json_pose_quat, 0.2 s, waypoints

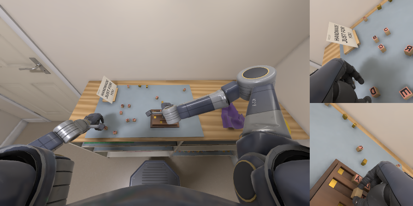R 436 -58 66, 0 0 -100, 100 0 0, 7, tips 15 31 124, 16 61 125, 6 45 63, -10 43 56, -22 42 51. L 360 324 72, 0 0 -100, -100 -9 0, 16, tips 16 -25 124, 15 -69 125, 7 -43 74, -10 -40 66, -21 -39 59. Base. Head 0 54. Camera 106 1 663, 58 0 -81, 0 -100 0
{"right": {"position": [0.436, -0.058, 0.066], "rotation": [0.001, 0.708, 0.707, -0.001], "gripper": 0.007, "thumb": [0.015, 0.031, 0.124], "index": [0.016, 0.061, 0.125], "middle": [0.006, 0.045, 0.063], "ring": [-0.010, 0.043, 0.056], "little": [-0.022, 0.042, 0.051]}, "left": {"position": [0.360, 0.324, 0.072], "rotation": [0.001, 0.738, -0.675, 0.001], "gripper": 0.016, "thumb": [0.016, -0.025, 0.124], "index": [0.015, -0.069, 0.125], "middle": [0.007, -0.043, 0.074], "ring": [-0.010, -0.040, 0.066], "little": [-0.021, -0.039, 0.059]}, "base": [0.000, 0.000, 0.000], "head": [-0.001, 0.951]}

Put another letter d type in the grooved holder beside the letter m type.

{"right": {"position": [0.435, -0.060, 0.060], "rotation": [0.002, 0.708, 0.706, -0.002], "gripper": 0.000, "thumb": [0.017, 0.043, 0.120], "index": [0.018, 0.049, 0.122], "ring": [-0.011, 0.044, 0.055], "little": [-0.021, 0.041, 0.051]}, "left": {"thumb": [0.016, -0.025, 0.125], "index": [0.015, -0.068, 0.125]}, "head": [-0.002, 0.950]}
